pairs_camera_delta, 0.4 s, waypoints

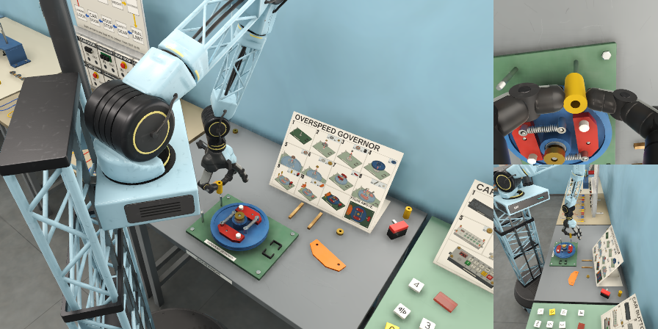R -96 76 1493, 0 75 66, 74 -44 50, 16, tips 0 -22 157, 30 94 176, 0 18 159, -30 95 177. Base. Camera 1151, 0 -75 -66

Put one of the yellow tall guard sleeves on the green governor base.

position x=+3 y=+6 z=+4 rotation rx=+0.7 ry=+1.0 rz=-1.2 grip=-15 thumb thumb_x=+0 thumb_y=+6 thumb_z=-3 index index_x=+0 index_y=+0 index_z=+0 middle middle_x=+0 middle_y=-9 middle_z=-5 ring ring_x=+0 ring_y=+0 ring_z=+0 | base forward=+0 left=+0 turn_left=+0.0
